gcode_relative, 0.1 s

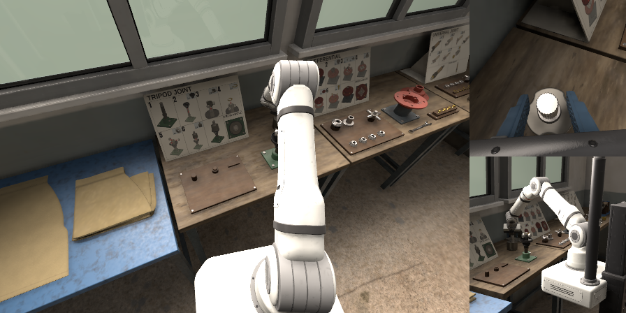R 786 -257 920, 45 -51 -73, -75 -66 0, 47. Camera 0 135 1575, 63 -12 -76, -19 -98 0

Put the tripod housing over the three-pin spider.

G91 G1 X0.6 Y-0.3 Z-3.5
